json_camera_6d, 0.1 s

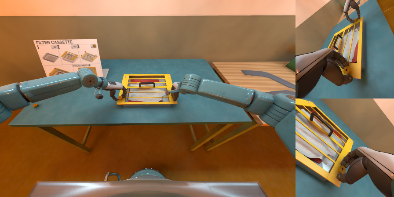R 165 -12 615, 0 64 76, 6 -76 64, 30, tips 15 23 124, 24 68 125, 6 68 125. L -174 -7 613, -1 64 76, -76 50 -42, 33, tips 15 -23 124, 25 -71 125, 6 -70 125. Base. Head 0 50. Camera 521, 0 -64 -77
{"right": {"position": [0.165, -0.012, 0.615], "rotation": [-0.998, -0.045, 0.039, 0.060, -0.764, 0.643], "gripper": 0.030, "thumb": [0.015, 0.023, 0.124], "index": [0.024, 0.068, 0.125], "middle": [0.006, 0.068, 0.125]}, "left": {"position": [-0.174, -0.007, 0.613], "rotation": [0.651, 0.583, -0.486, -0.759, 0.496, -0.423], "gripper": 0.033, "thumb": [0.015, -0.023, 0.124], "index": [0.025, -0.071, 0.125], "middle": [0.006, -0.070, 0.125]}, "base": [0.000, 0.000, 0.000], "head": [0.000, 0.871]}

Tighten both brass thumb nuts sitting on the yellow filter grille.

{"right": {"position": [0.165, -0.011, 0.615], "rotation": [-0.963, 0.206, -0.172, -0.268, -0.737, 0.620], "gripper": 0.029, "thumb": [0.015, 0.025, 0.124], "index": [0.024, 0.068, 0.125], "middle": [0.007, 0.068, 0.125]}, "left": {"position": [-0.174, -0.007, 0.613], "rotation": [0.858, 0.395, -0.328, -0.513, 0.654, -0.556], "gripper": 0.030, "thumb": [0.015, -0.024, 0.125], "index": [0.024, -0.069, 0.125], "middle": [0.006, -0.069, 0.125]}, "base": [0.000, 0.000, 0.000], "head": [-0.002, 0.872]}
